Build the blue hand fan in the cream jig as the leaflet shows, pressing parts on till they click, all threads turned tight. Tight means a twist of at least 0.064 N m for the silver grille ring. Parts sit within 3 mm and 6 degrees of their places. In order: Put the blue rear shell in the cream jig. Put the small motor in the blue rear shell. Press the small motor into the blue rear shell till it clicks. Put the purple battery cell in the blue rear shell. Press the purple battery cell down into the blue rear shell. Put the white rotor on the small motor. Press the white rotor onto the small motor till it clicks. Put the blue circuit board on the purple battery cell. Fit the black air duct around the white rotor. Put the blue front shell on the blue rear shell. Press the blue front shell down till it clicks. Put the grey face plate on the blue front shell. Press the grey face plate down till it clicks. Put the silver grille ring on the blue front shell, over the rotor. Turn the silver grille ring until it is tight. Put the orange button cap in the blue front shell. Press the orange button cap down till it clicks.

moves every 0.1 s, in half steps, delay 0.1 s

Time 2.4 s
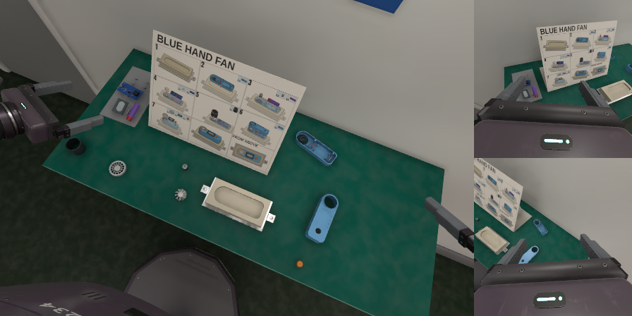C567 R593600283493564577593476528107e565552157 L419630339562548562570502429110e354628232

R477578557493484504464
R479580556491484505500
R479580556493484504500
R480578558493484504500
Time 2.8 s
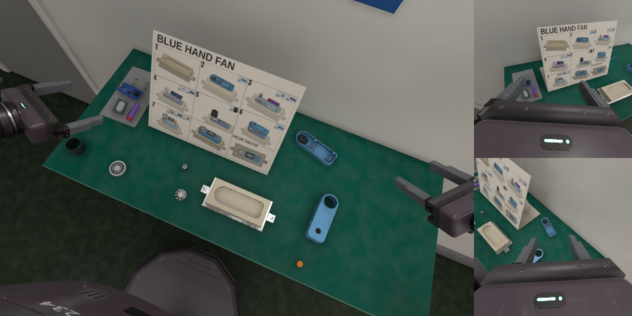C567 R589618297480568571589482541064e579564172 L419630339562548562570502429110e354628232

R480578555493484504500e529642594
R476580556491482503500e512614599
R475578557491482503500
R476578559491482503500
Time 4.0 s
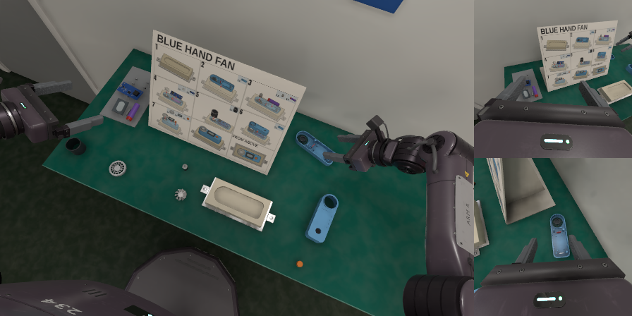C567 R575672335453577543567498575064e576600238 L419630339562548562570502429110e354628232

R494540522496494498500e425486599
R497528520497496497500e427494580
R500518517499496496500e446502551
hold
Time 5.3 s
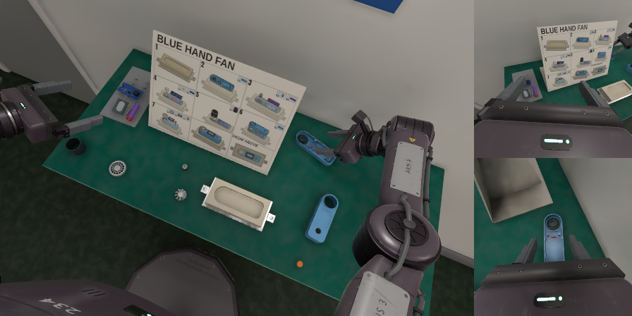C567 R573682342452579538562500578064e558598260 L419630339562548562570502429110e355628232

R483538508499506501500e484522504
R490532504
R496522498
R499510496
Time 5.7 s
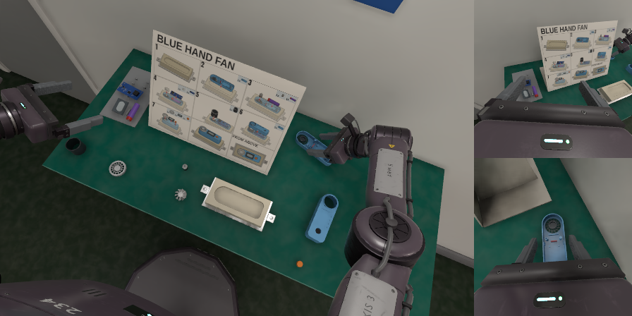C567 R570690345453579539565501576064e556602260 L419630339562548562570502429110e355628232

hold
hold
R499496496501500499481
hold
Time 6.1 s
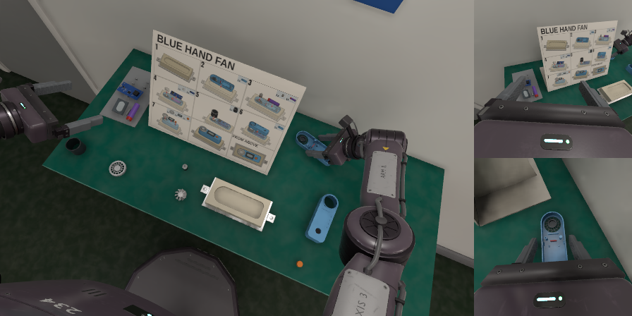C567 R571692345453579539565501576064e555604260 L419630339562548562570502429110e355628232

hold
hold
hold
hold
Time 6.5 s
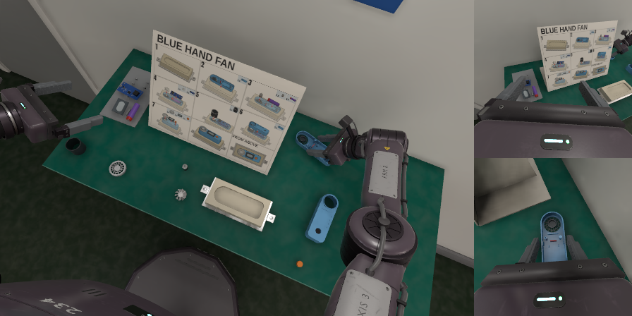C567 R571691345453579540565500576049e555603260 L419630339562548562570502429110e355628232

hold
R499498496500500500496
hold
hold
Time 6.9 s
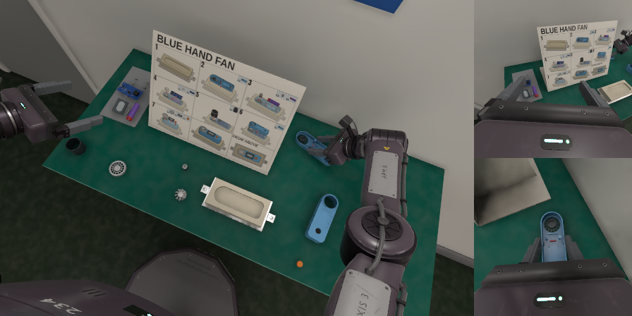C567 R571691345453579540565500576047e555603260 L419630339562548562570502429110e355628232

hold
hold
R497498494
R496496490
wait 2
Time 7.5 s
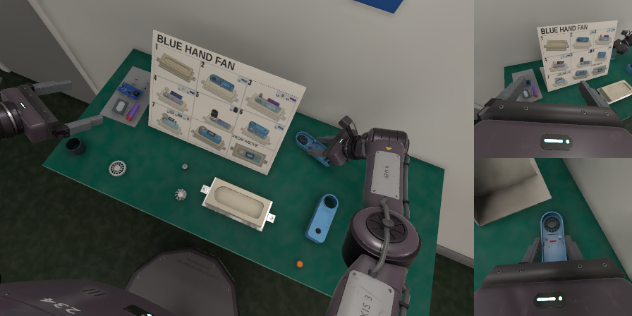C567 R570691344454579540565500576047e556603260 L419630339562548562570502429110e355628232

hold
R499474496e526480486
R497450494e552462470
R496438484e562458455
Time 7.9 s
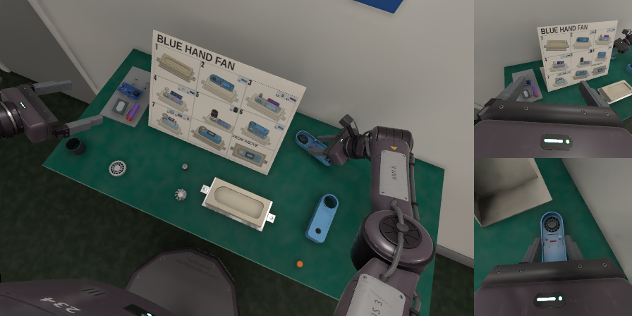C567 R570688344454579540565500576047e559601258 L419630339562548562570502429110e355628232

R488440470500500503500
R479450449
R469466430
R462476414
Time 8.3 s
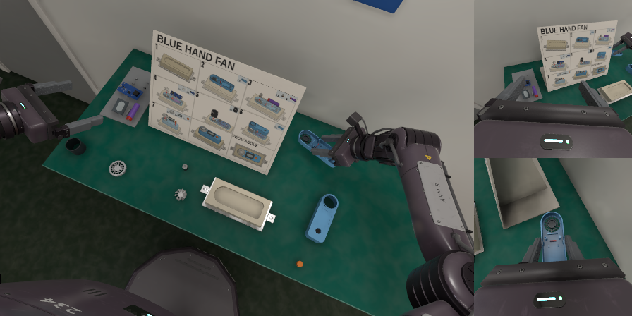C567 R568677336454579540565500576047e574593243 L419630339562548562570502429110e355628232

R454478406
R444482401500496500500
R437484405500494500500
R426486416500492503500
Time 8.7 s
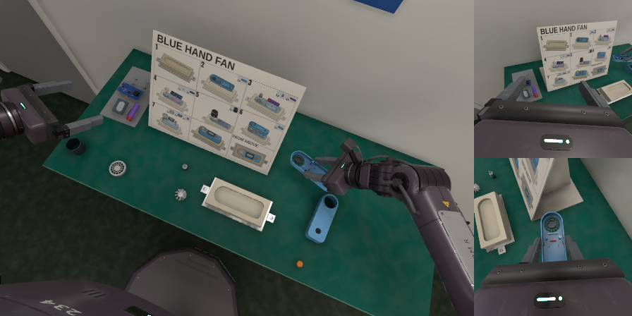C567 R558673316454579540565500576047e585592219 L419630339562548562570502429110e355628232

R414492424500488503500
R405494441500484500500
R398498454500482500500
R392502468500482500500
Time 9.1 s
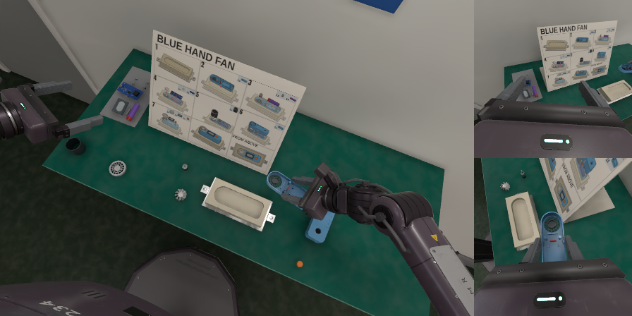C567 R539671301450579535557500582047e586590207 L419630339562548562570502429110e354628232

R389504479499480501500
R394504490499480501500
R407508495500480500500
R431518497500484500500
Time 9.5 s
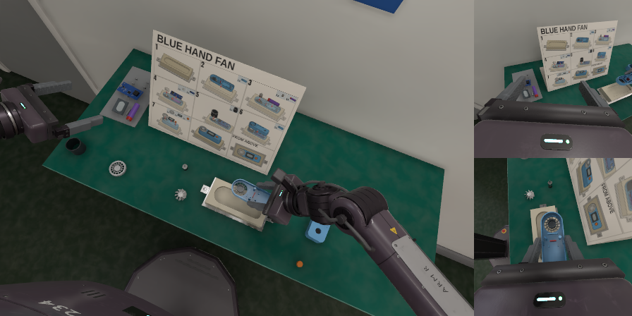C567 R515672298445579527545501590047e585594213 L419630339562548562570502429110e354628232

R453526497500490500500
R476530498
R493530498
R500518497
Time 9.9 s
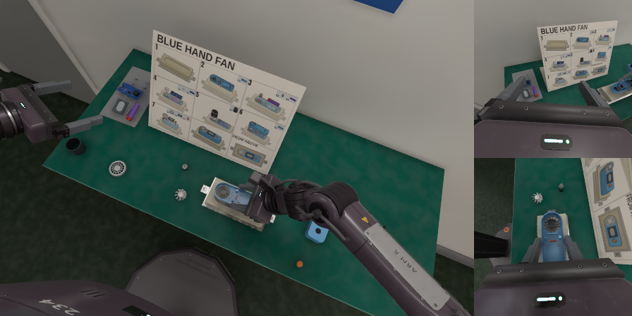C567 R506678297443579523539501592047e583598220 L419630339562548562570502429110e354628232

R500506497
hold
hold
R501498499
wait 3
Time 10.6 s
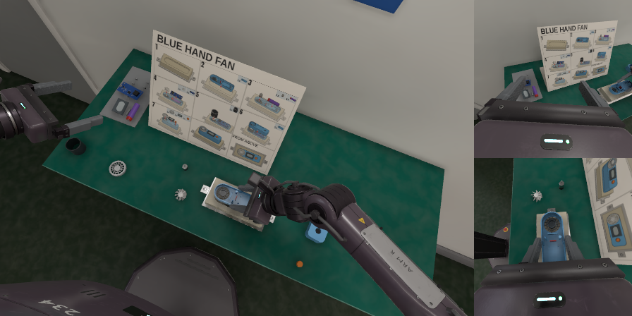C567 R506680297443579523539501592047e582599221 L419630339562548562570502429110e354628232

hold
hold
R501500499
R501500501
R500498500
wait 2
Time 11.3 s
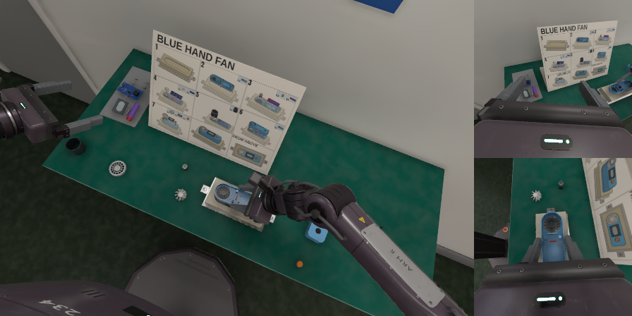C567 R507680298443579523539501592047e582600221 L419630339562548562570502429110e354628232

R502506496500500494500
R502514493499500490500
R500516494499500493500
R500512497
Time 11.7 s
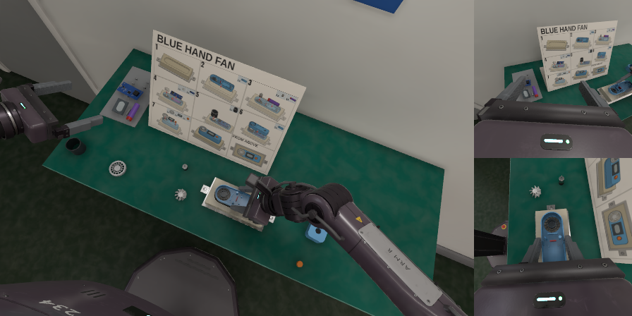C567 R507682297447582523539499592047e582600222 L419630339562548562570502429110e354628232

R497508500
R493504501
R494504500500502503500
R499506499501502507500
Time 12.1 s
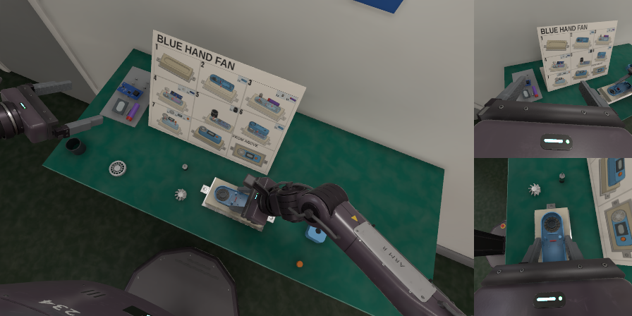C567 R506684297447582523539500592047e581601223 L419630339562548562570502429110e354628232

R501508499504500507500
R501508499503500506500
hold
R500500497500500500500
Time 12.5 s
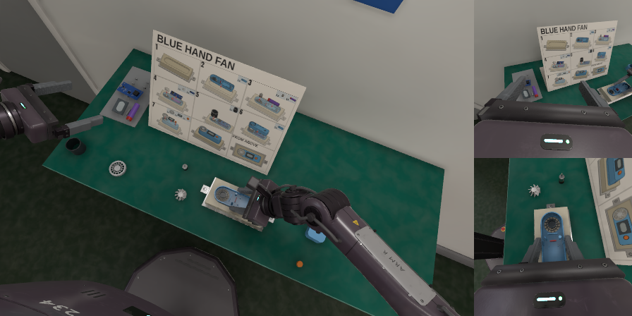C567 R506685297443579524539500592047e581602221 L419630339562548562570502429110e354628232

hold
hold
R500500497500500500510
hold
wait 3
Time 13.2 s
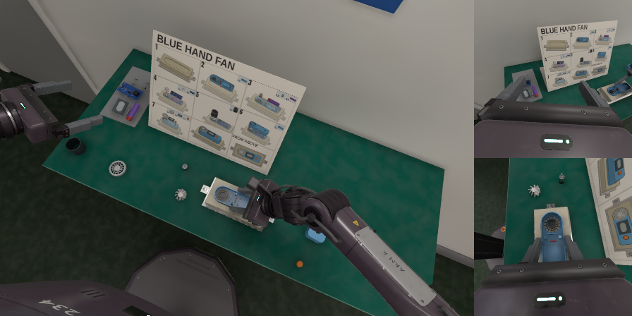C567 R506686297444579524539500592054e581602221 L419630339562548562570502429110e354628232

R500500500
hold
hold
R500478500 L512512492
R501458499500500500490 L526530486499500501460
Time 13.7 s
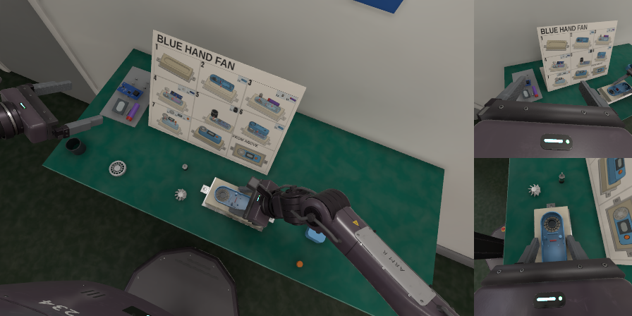C567 R506685297444579524539500592057e581602221 L419630339562548562570502429110e354628232

R511446495501506501500 L540548478496502504460
R523448489503512503500 L552560473496504504460
R537462484503518506500 L559566469496504504500
R549478481503526509500 L562568469496502504500
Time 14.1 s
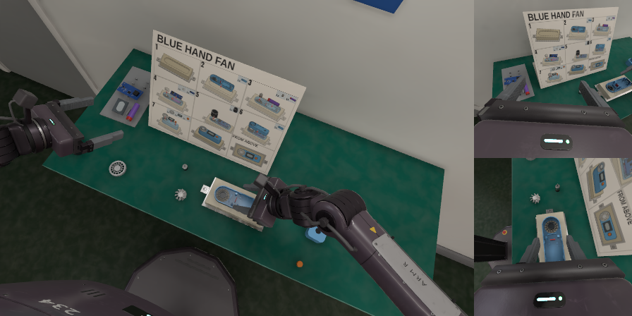C567 R510674296444578529545499589048e584597216 L429642334562551560569501427104e358630229

R557488479505530509500 L562570469496502504460
R561490477508532509500 L560572470496502504460
R564492477507534510500 L557570470496502504461
R564492477508534509500 L559570469494504503500e540522484
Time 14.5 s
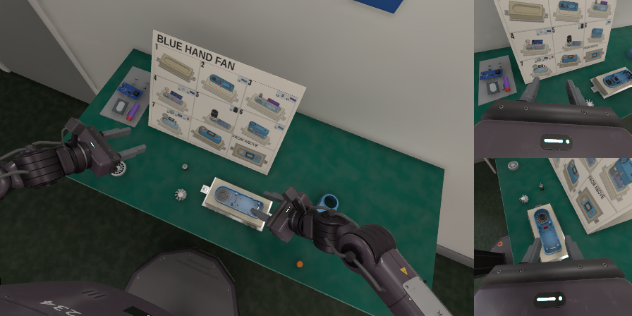C567 R523672292448573545565500576047e586592199 L442658328561555557568501426047e364634223

R564492477508534506500 L559570472493504504500e541522485
R564492478507534507500 L557568473494502506500e540518487
R566490479510534507500 L550560474496502504500e524512494
R567490478511532506500 L542552477497502503500e500506508
